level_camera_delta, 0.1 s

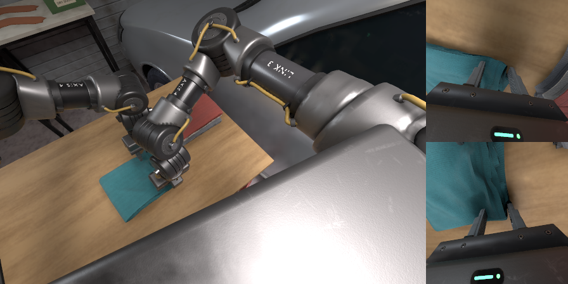R -147 617 210, -22 97 9, 75 11 65, 45. L -236 617 311, -12 99 -6, 75 13 65, 50. Base. Head -25 60. Camera 635, 0 87 50, 100 0 0

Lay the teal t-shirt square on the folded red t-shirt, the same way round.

R498503498499501501498 L497503499499500501498 B500500500
